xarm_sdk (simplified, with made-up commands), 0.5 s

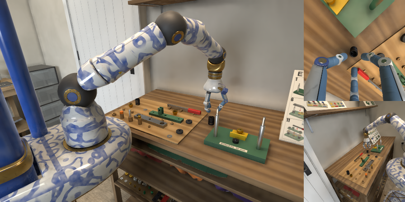R 616 -133 91, 0 1 -100, -49 87 1, 40, tips 0 -29 146, 24 14 147, -24 14 146. Base. Camera -104 -559 464, 59 72 -38, 76 -65 -6
arm.set_servo_cartesian([615.6, -133.2, 90.8, 179.5, 0.2, -150.5])
arm.set_gripper_position(238)
arm.move_thumb(0.0, -28.5, 146.5)
arm.move_index(23.6, 13.7, 146.6)
arm.move_middle(-24.3, 13.6, 146.3)
base.move(0.0, 0.0, 0.0)

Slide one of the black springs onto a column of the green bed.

arm.set_servo_cartesian([617.0, -133.4, 78.8, 179.5, 0.1, -171.8])
arm.set_gripper_position(251)
arm.move_thumb(0.0, -29.2, 146.7)
arm.move_index(24.7, 14.3, 147.0)
arm.move_middle(-25.5, 14.2, 146.6)
